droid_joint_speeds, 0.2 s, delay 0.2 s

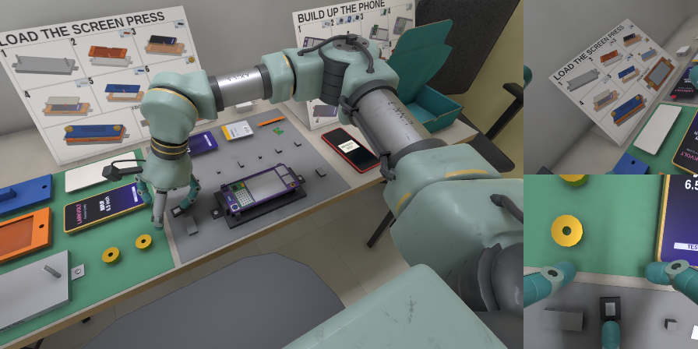R joints 90 24 -94 106 -109 79 -97, 450 11 832, -3 33 -94, 91 -39 -17, 69, tips 0 -43 146, 37 21 145, -37 21 145. L joints 22 83 -20 126 -75 11 -115, 503 277 1046, 75 -66 -6, -66 -75 -1, 142, tips 0 82 147, 71 -41 147, -71 -41 147. Torso joints 251. Base. Head -27 49. Camera 94 -34 1284, 58 -30 -76, -45 -89 0

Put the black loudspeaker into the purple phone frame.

[0.26, -0.35, -0.31, -0.15, -0.09, 0.38, 0.00, 0.72, 0.000, 0.015, 0.002, -0.005, -0.004, -0.002, 0.010, -0.003, 0.000, 0.02, 0.00, -0.02, 0.00, -0.03, 0.00, 0.03, 0.00, 0.000, 0.000, 0.000, 0.000, 0.000, 0.000, 0.000, 0.000, 0.000, 0.000, 0.000, 0.000, 0.00, 0.00, 0.00]
